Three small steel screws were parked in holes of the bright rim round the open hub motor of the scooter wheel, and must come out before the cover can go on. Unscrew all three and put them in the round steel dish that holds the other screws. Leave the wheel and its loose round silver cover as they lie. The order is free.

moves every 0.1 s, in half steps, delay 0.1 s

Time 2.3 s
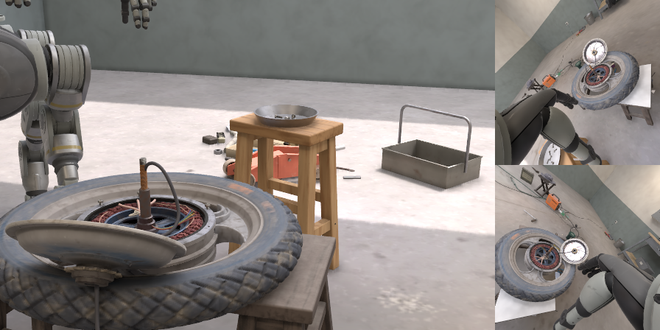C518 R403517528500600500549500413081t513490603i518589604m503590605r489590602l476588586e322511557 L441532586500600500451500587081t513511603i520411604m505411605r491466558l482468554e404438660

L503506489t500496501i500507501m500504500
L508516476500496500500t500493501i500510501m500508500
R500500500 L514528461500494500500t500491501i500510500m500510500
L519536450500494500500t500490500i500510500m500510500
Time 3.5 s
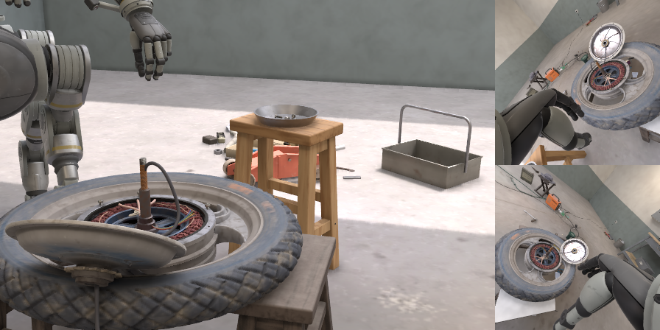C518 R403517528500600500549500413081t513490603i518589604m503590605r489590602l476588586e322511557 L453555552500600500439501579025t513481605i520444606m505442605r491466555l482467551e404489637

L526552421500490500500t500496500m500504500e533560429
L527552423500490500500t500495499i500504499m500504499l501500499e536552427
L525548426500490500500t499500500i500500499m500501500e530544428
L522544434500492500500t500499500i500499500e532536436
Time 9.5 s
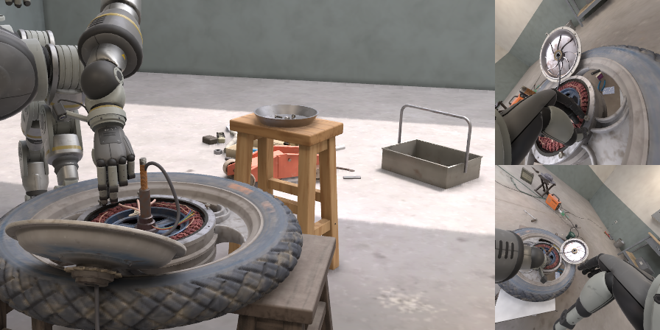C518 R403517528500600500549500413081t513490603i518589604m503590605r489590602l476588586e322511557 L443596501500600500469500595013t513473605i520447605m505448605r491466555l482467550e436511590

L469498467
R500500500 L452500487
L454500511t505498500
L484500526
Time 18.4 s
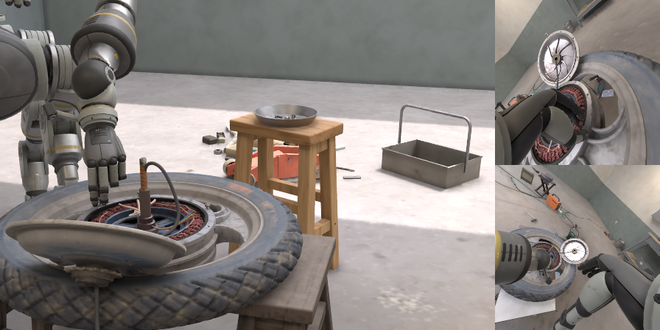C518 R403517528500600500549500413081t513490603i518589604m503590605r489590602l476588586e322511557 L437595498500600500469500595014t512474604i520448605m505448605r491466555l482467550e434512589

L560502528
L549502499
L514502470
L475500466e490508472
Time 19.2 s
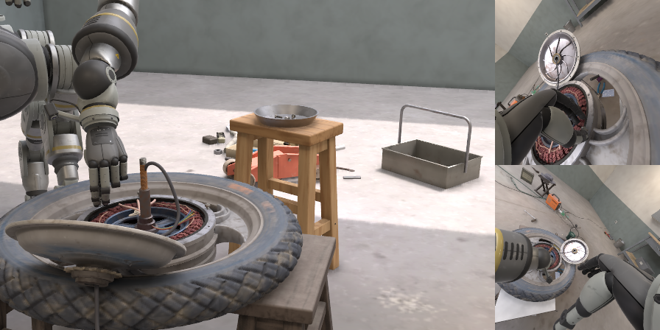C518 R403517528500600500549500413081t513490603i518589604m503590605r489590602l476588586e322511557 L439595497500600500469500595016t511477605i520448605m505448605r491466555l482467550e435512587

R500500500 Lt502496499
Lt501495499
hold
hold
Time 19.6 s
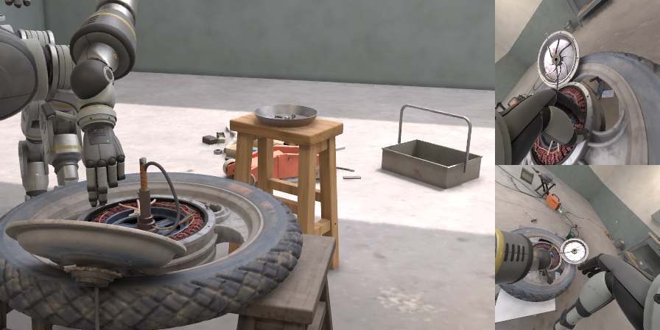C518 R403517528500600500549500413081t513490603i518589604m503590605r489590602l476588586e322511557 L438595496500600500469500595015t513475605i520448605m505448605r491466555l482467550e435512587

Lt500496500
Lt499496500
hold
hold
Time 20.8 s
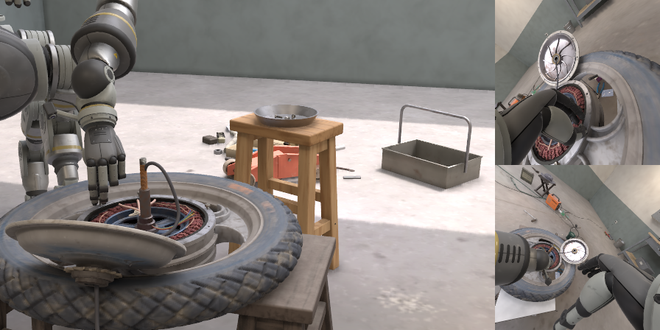C518 R403517528500600500549500413081t513490603i518589604m503590605r489590602l476588586e322511557 L438595498500600500469500595010t512470603i520448605m505448605r491466555l482467550e435512589

L502502499500568500500
L503502501500566500500t501502501
L504500503500552500500
L501500502501544502500t502501501
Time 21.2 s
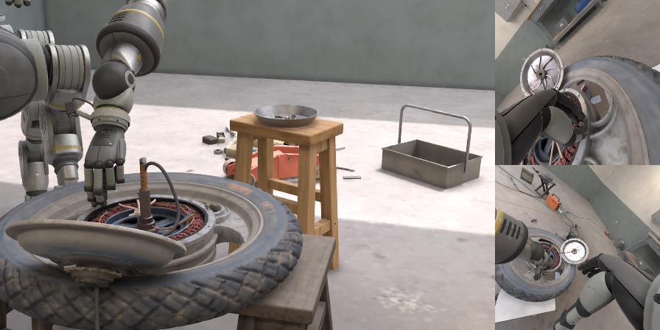C518 R403517528500600500549500413081t513490603i518589604m503590605r489590602l476588586e322511557 L439596498501600500508500600012t511472604i520448605m505448605r491466555l482467550e454505583

L501500502501542502500
L500500500501540502500
L500500500501538502500
L503500501500536500500
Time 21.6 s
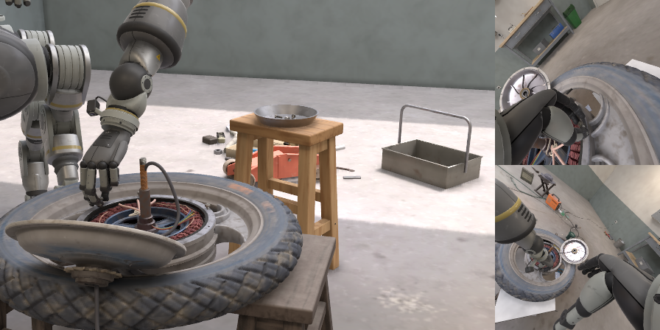C518 R403517528500600500549500413081t513490603i518589604m503590605r489590602l476588586e322511557 L439596499500600499540501592013t513473605i520448605m505448605r491466555l482467550e468495568

L503500501500536500500
L503498501502536499500e503456410
L502498499502540499500
L500500500500560500500e474474416
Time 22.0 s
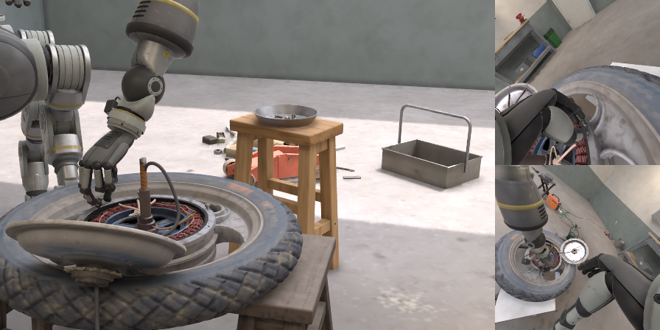C518 R403517528500600500549500413081t513490603i518589604m503590605r489590602l476588586e322511557 L440596498500600499563501578013t513473605i520448605m505448605r491466555l482467550e472484549

L502500499502576499500e466484425
L502502504504554500500
hold
hold
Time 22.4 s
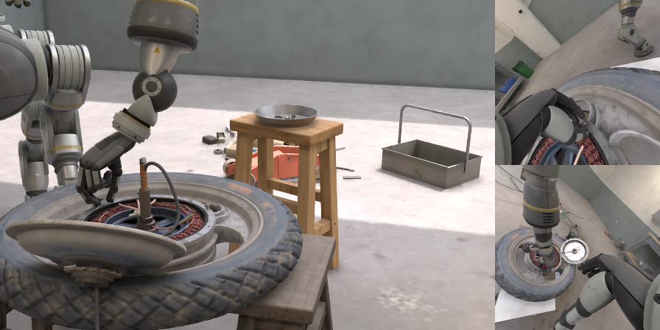C518 R403517528500600500549500413081t513490603i518589604m503590605r489590602l476588586e322511557 L440596499500600500590500543013t513473605i520448605m505448605r491466555l482467550e466480534

Lt500498500i500501500m500501500
Lt500495500i500505500m500505500
Lt500495500
Lt500495500i500505500m500505500
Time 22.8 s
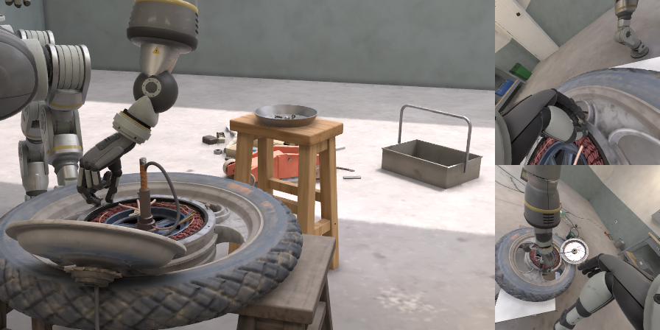C518 R403517528500600500549500413081t513490603i518589604m503590605r489590602l476588586e322511557 L440596499500600500591500542007t513470605i520450606m505451605r491466555l482467550e466480534

Lt500495500i500499500m500505500
Lt500495500m500505500
Lt500497499i499504499m500501499
Lt500496498m500500499r500500498l500500499
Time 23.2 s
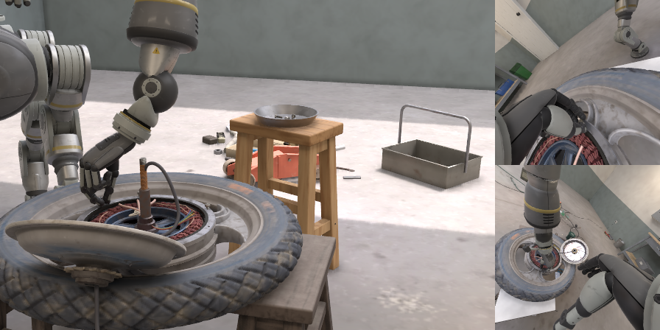C518 R403517528500600500549500413081t513490603i518589604m503590605r489590602l476588586e322511557 L440596499500600500591500542000t513466605i520450606m505456605r491466555l482467550e466480534

L498500501500494500500t500495498i499507499m500501499l500500498
L498500501500460500500t500494498r500500497e528510549
L496500502498426501500i500504499l500500498
L498498501498422501500t501494498
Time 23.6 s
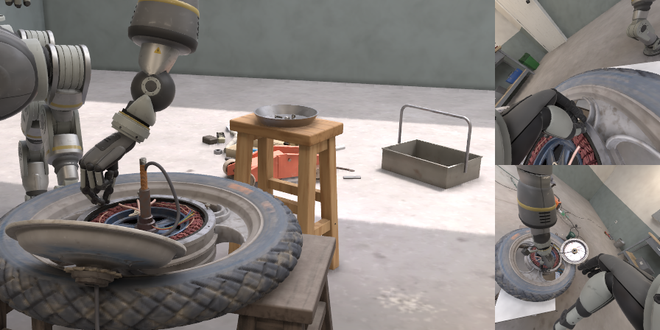C518 R403517528500600500549500413081t513490603i518589604m503590605r489590602l476588586e322511557 L439596499500600500580500560000t512466605i520454606m505457604r492466553l482467548e468481539

L497498499500434500500i499503499r500499499
L497498499500440500500t502493498i499504499r500499499l500500499
L497498499500440500500m500502500r500499499e471556603
L499498498500436500500r500499498l500499499e455554591
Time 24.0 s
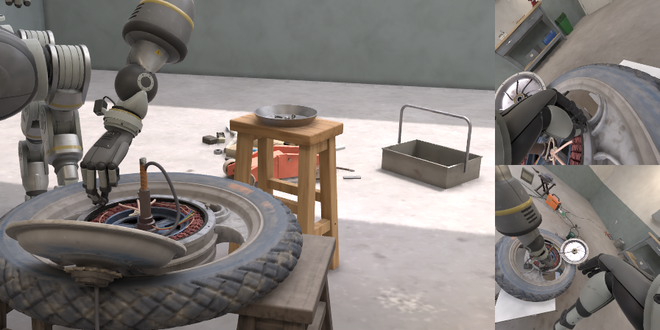C518 R403517528500600500549500413081t513490603i518589604m503590605r489590602l476588586e322511557 L439596499500600501540499592000t512466605i520455606m505457605r492466551l482467547e471490561

L499498498497432499500m500502499e444552579
L496498497497424499500l501500499
L498498496497412499500e404558562
L499498498499404498500
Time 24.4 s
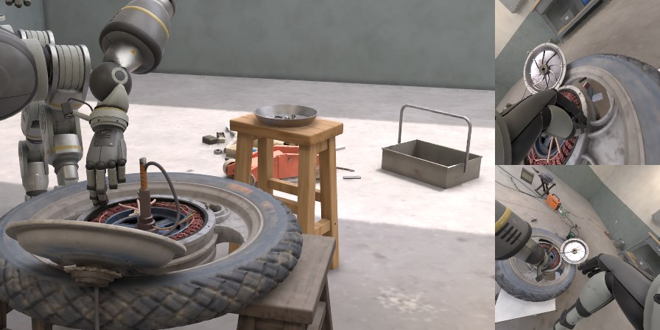C518 R403517528500600500549500413081t513490603i518589604m503590605r489590602l476588586e322511557 L439596499500600501486499599000t512467605i520456606m505458604r492465550l482466545e459502579

L499498498499402498500e390548514
L498498496499402498500
L498498496499402498500e403530470
L498498496499402498500e421518449
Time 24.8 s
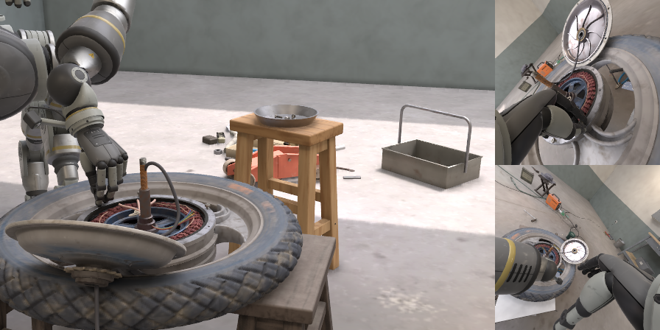C518 R403517528500600500549500413081t513490603i518589604m503590605r489590602l476588586e322511557 L439596499499600500423499564000t512467605i520456606m505458604r492465550l482466545e436512583

L500498496499402498500
L500498496499404498500
L500498496502406499500
L500498496502436499500
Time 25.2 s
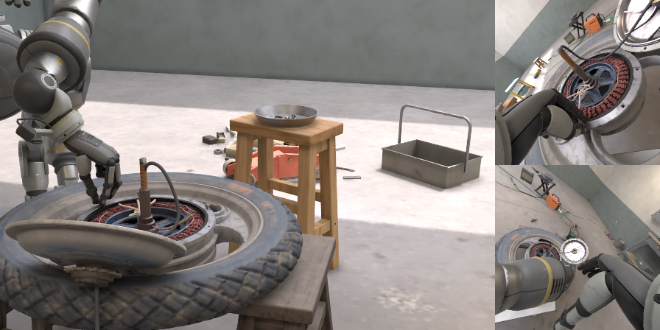C518 R403517528500600500549500413081t513490603i518589604m503590605r489590602l476588586e322510557 L439596499500600499400500495000t512468605i520456605m505458604r492465550l482466545e419515571

Le495498473
L500498496500496500500
L500498496
hold
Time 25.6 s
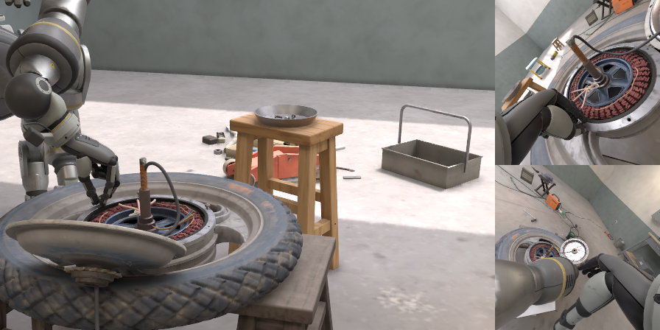C518 R403517528500600500549500413081t513490603i518589604m503590605r489590602l476588586e322511557 L439596499500600500403500475000t512467605i520456605m505458604r492465550l482466545e415514563

Lt501494498i499500499m500499500r500500501
Lt501500499i500496500m500494501r500501502l500500502
Lt501505500i500493500m500491501r500502503l500500503
Lt501506500i500493500m500491501r500502503l500501502
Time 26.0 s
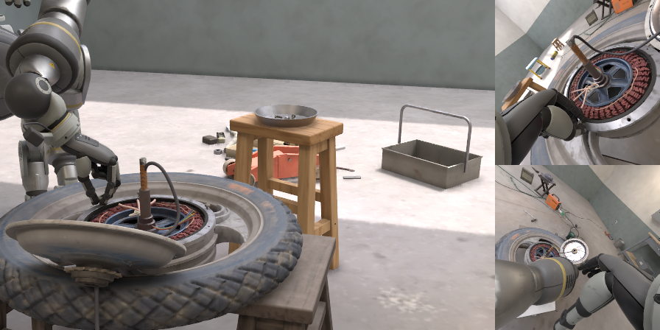C518 R403517528500600500549500413081t513490603i518589604m503590605r489590602l476588586e322511557 L439596499500600500403500476002t511468605i520454605m505454605r492466551l482466546e415514563

Lt501506500r500501503l500500501
Lt501503500m500498500l500500501
Lt500501500
Lr500499501l500500501
Ll500500501
L500500500500502500500
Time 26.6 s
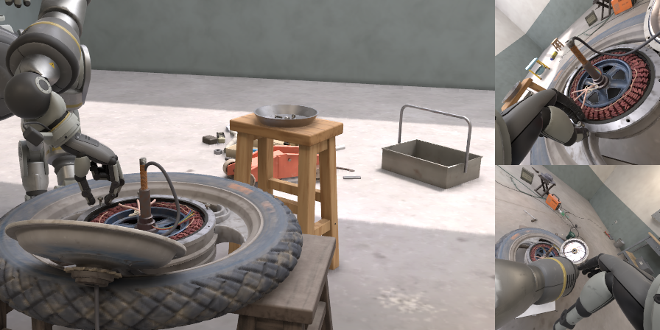C518 R403517528500600500549500413081t513490603i518589604m503590605r489590602l476588586e322511557 L439596498500600500403500476014t513474605i520448605m505448605r492467555l482467549e415514563

L500500500500536500500
L501500502499578498500
L502500504500600500500e568500582
L499500503500604500500
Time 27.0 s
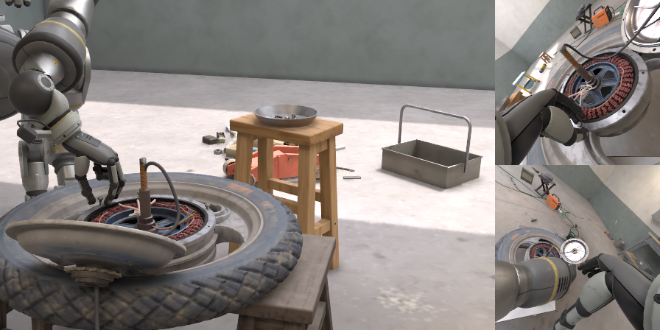C518 R403517528500600500549500413081t513490603i518589604m503590605r489590602l476588586e322511557 L439596498500600500400500505014t512474605i520448605m505448605r492466555l482467549e419515570

L499500503500604500500e594480559
L499500503500606500500
L503500501499606503500
L502500499499606503500e612454494
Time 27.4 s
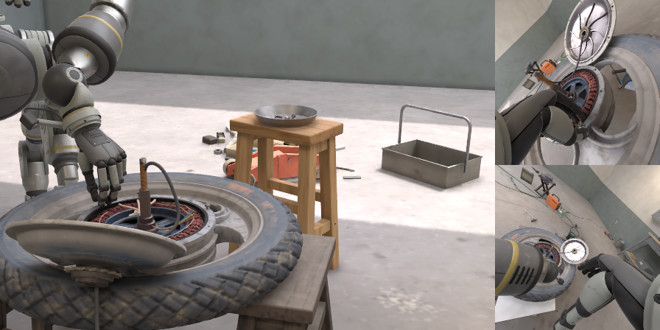C518 R403517528500600500549500413081t513490603i518589604m503590605r489590602l476588586e322511557 L439596499501600500434501575014t512474605i520448605m505448605r492466555l482467549e438511583

L502500499500604500500
L504500503501600502500
L505498502501568502500
L510498502500528500500
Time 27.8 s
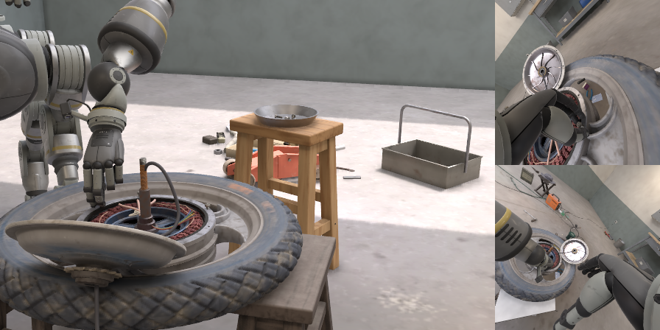C518 R403517528500600500549500413081t513490603i518589604m503590605r489590602l476588586e322511557 L438596499500600500507500600014t512474605i520448605m505448605r492466555l482467549e461500577

hold
Lt500498500m500501500l501501501
Lt500495500i500504500m500504500
Lt500494500m500505500
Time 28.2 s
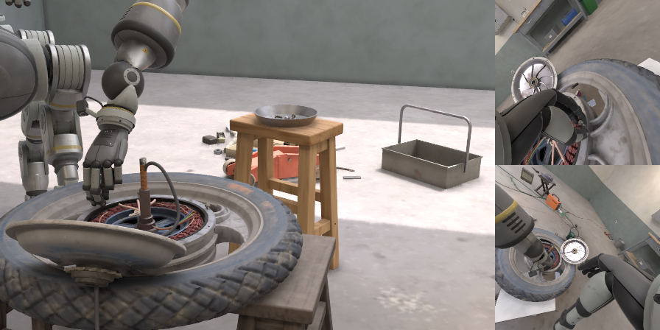C518 R403517528500600500549500413081t513490603i518589604m503590605r489590602l476588586e322511557 L439596499501600500519500598013t512474605i520448605m505448605r492466555l482467550e465497573

Lt500494500i500505500m500505500
Lt500494500i500505500m500505500
Lt500499500i500505500m500505500
Lt500496498i500502499m500501499
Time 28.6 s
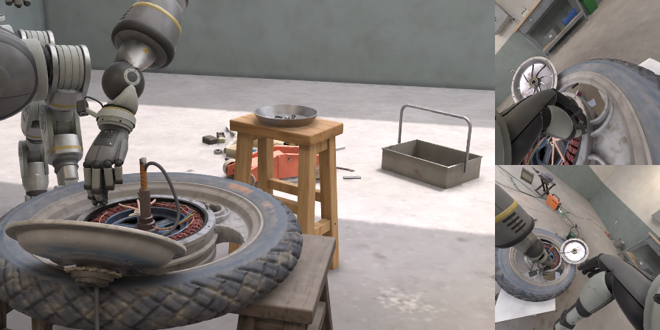C518 R403517528500600500549500413081t513490603i518589604m503590605r489590602l476588586e322511557 L439596499500600500519500598003t512468605i520452606m505454605r492466555l483468550e465497573

Lt501492497i499503498m500501498r500500499l500499499
L500500500500498500500r500500497l500500498
L497500499501468502500i499504499e472522528
L495498496500426500500t501495499i499503499m500500501l500500498e431548554
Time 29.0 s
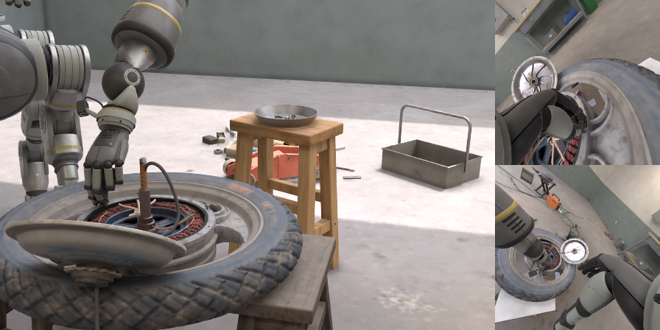C518 R403517528500600500549500413081t513490603i518589604m503590605r489590602l476588586e322511557 L439596499501600500518500598000t512466604i520453605m505456604r492466554l482467549e465497574

L496498497497402499500m500501500r500500498l500500498
L498498496497394499500t502493498r500499498e390556535
L499498498500394500500t503492497l500499498
L500498496499394498500m500502499r500499499
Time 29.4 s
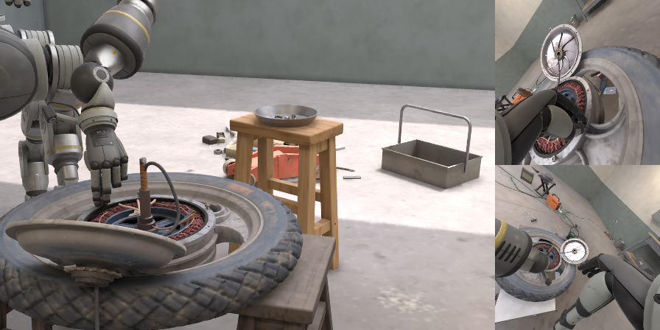C518 R403517528500600500549500413081t513490603i518589604m503590605r489590602l476588586e322511557 L439596499500600500454500589000t512467605i520454605m505456604r492466551l482467547e446509583

L501498497499394498500r500499499e404526458
L500496496499394498500e420514438
L502496495501394497500t501493498
L502496495501396497500
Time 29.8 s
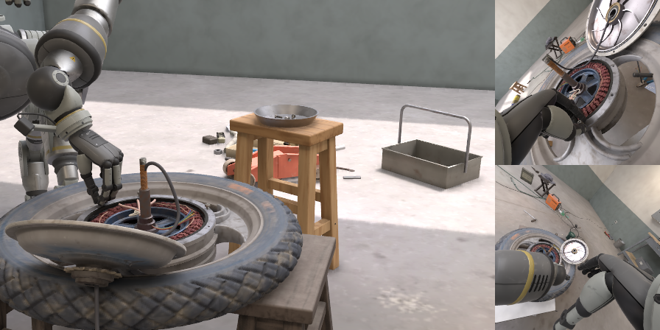C518 R403517528500600500549500413081t513490603i518589604m503590605r489590602l476588586e322511557 L439596499499600500404499529000t513467604i520454605m506457604r492465550l482466546e426515576

L500496496499426498500i500501500
L501496497499468498500
hold
L503496496502500499500
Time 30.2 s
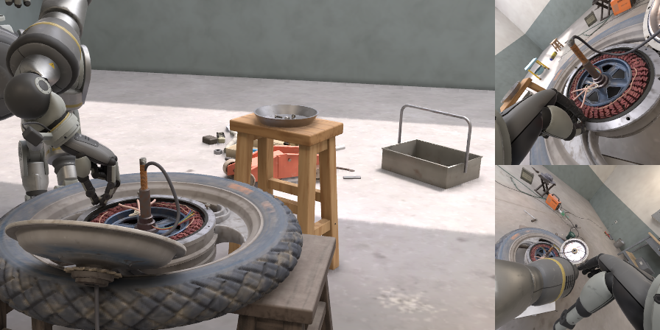C518 R403517528500600500549500413081t513490603i518589604m503590605r489590602l476588586e322511557 L438596499500600499403500476000t512466604i520454605m506456604r492465550l482466546e415514563

hold
hold
Lt501497500i500501500m500501500
Lt500501500i500499500m500499500
hold
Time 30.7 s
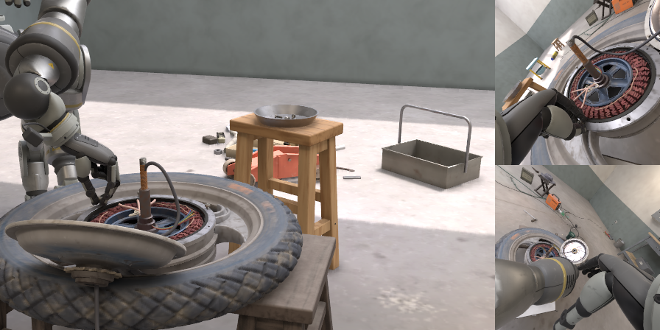C518 R403517528500600500549500413081t513490603i518589604m503590605r489590602l476588586e322511557 L438596499500600500403500476000t512467605i520454605m506456605r492465550l482466546e415514563

L501498497i500499500
Lt500500499i500498500m500499499
Lt500501499i500497500m500499499
Lt501505500i500495500m500495500r500500501l500500501
Lt501505500m500494500r500500502
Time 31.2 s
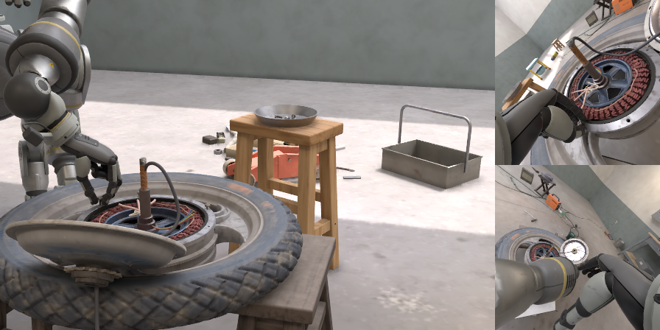C518 R403517528500600500549500413081t513490603i518589604m503590605r489590602l476588586e322511557 L439596498500600500403500476005t512469604i520452605m506453605r492465550l482466546e415514563

Lm500494500r499500503l500500501
Lt500501500m500498500l500500501
Lm500500501r500500502l500500501
L501502502500502500500l500500501
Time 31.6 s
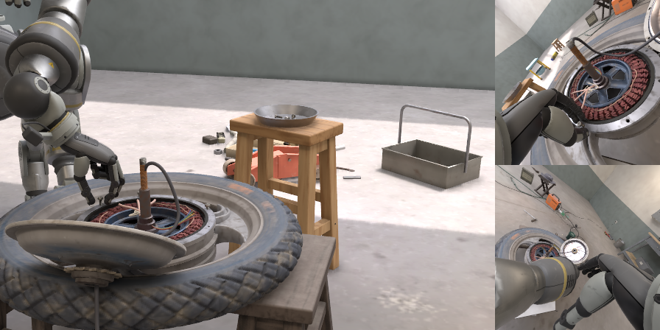C518 R403517528500600500549500413081t513490603i518589604m503590605r489590602l476588586e322511557 L439596498500600500403500476014t513474604i520448605m506447605r491465553l482466547e415514563

L501502502500532500500l500500501e523504531
L501500502500574500500r500501501l500500501
L501500502500598500500l500500501
L500500500500604500500e581490573
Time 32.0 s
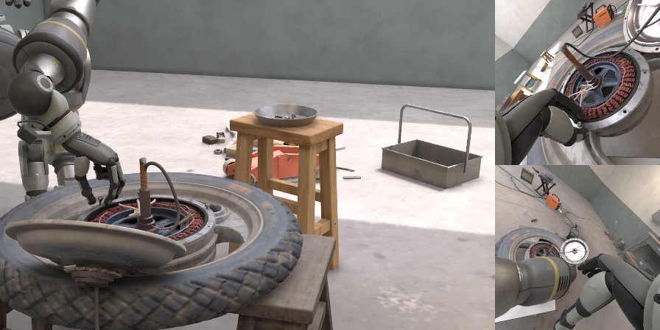C518 R403517528500600500549500413081t513490603i518589604m503590605r489590602l476588586e322511557 L439596498500600500400500503014t513474605i520448605m506447605r492465554l482466548e420515570

L499500503500604500500r500501501
L501500502499606503500l500500501
L501500502499606503500e608462520
L503500501500604500500l501501501
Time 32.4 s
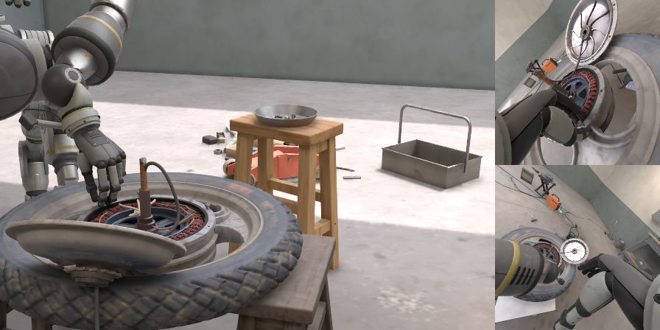C518 R403517528500600500549500413081t513490603i518589604m503590605r489590602l476588586e322511557 L439596499500600500432500574014t512474605i520448605m506447605r492466555l481466549e438511583

L502500499500604500500
L502500499501604502500
L507498501499574503500
L510498502499530503500
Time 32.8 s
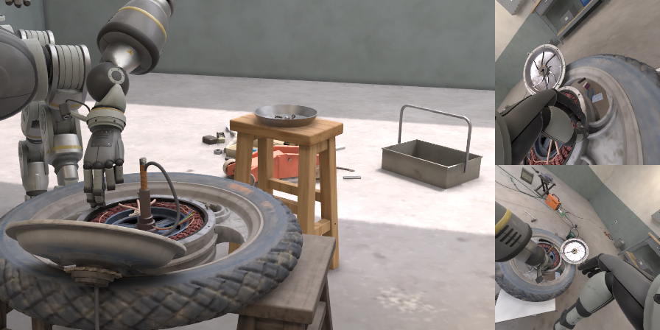C518 R403517528500600500549500413081t513490603i518589604m503590605r489590602l476588586e322511557 L438596499501600500505500600014t512474605i520448605m506447605r492467555l482467550e461500577

hold
Lt500499500m500501500
Lt500496500i500504500m500505500
Lt500495500m500506500
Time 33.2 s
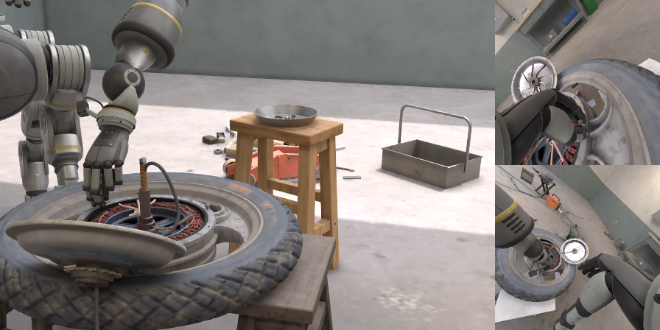C518 R403517528500600500549500413081t513490603i518589604m503590605r489590602l476588586e322511557 L439596499500600500519500598013t512474605i520448605m506448605r492467555l482467550e465497573

Lt500495500i500505500m500506500
Lt500495500i500505500m500506500
Lt500495500i500505500m500505500
Lt500497500i500501500m500502500
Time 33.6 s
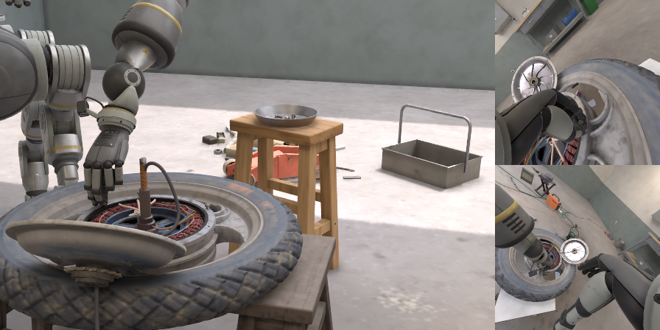C518 R403517528500600500549500413081t513490603i518589604m503590605r489590602l476588586e322511557 L439596499500600500518500598002t513468605i520452606m506455606r492467555l482467550e465497573

Lt501495498i499503498m499502498r500500499l500500499
Lr500500498l500500498
L497500499500470500500t501494498i499505499m500503499e474522527
L496498497500430500500r500500498l500500498
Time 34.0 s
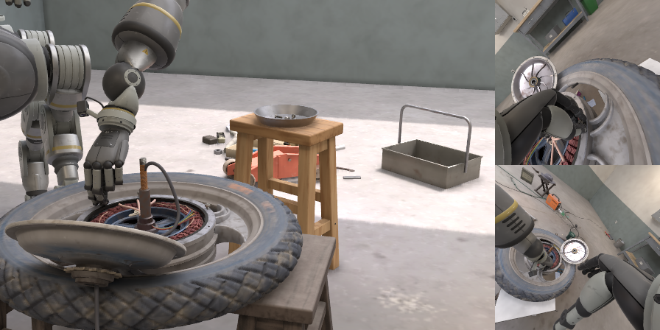C518 R403517528500600500549500413081t513490603i518589604m503590605r489590602l476588586e322511557 L439596499500600500518500598000t512467604i520453605m505457605r492467555l482467549e465497573

L496496497500406500500t501493498m500503499r500500498e402560558
L499498498499396498500t501492498m499504498l500499498
L499498498499392498500r500499498e386548510
L499498498499392498500i500501499
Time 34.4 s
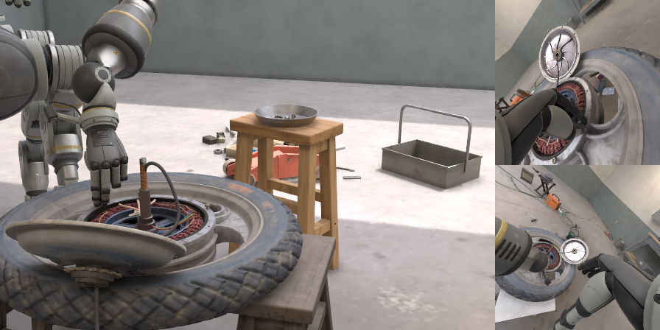C518 R403517528500600500549500413081t513490603i518589604m503590605r489590602l476588586e322511557 L439596499499600500456500590000t512467605i520456605m505458605r492467552l482467547e446508584

L500498496499394498500t502492498i499502499l500500499e398528461
L501498497499394498500m500501500r500499499
L502498495501394497500
L502496495502394499500
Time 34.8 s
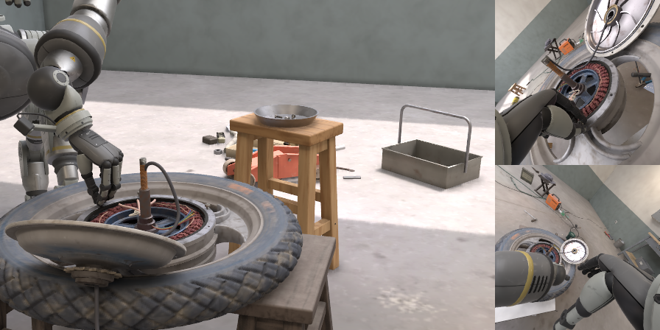C518 R403517528500600500549500413081t513490603i518589604m503590605r489590602l476588586e322511557 L439596499499600499405500530000t512467605i520456605m505460604r492466551l482466545e424515577

L501496497500422500500e461494430
L499496498501466497500
hold
Lt502494498m500502499
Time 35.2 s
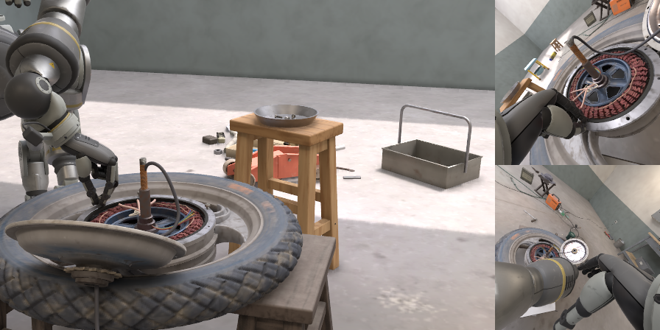C518 R403517528500600500549500413081t513490603i518589604m503590605r489590602l476588586e322511557 L438596499500600500403500476000t512466605i520456605m505459605r492465550l482466545e414514563

Li500502499
Lt501497499i500501500m500501499
Lt499500500i499500500m500499500
Li500499500
Lt499500500m500499500
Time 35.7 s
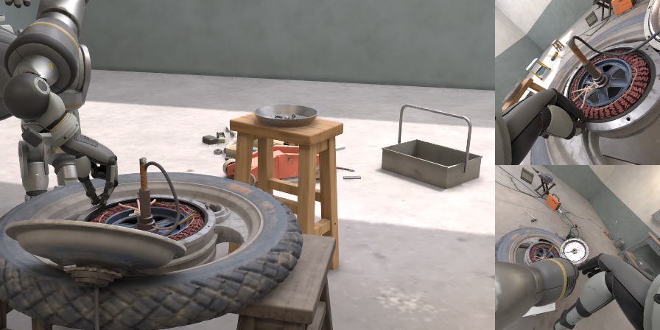C518 R403517528500600500549500413081t513490603i518589604m503590605r489590602l476588586e322511557 L438596499500600500403501476000t512467605i520455606m505459605r492465550l482466545e414514563

Lt500501500i500499500m500499500
Li500498500m500498500
Lt501505499i500495500m500493500r500500501
Lt501507499i500493500m500489500r500501502l500500501
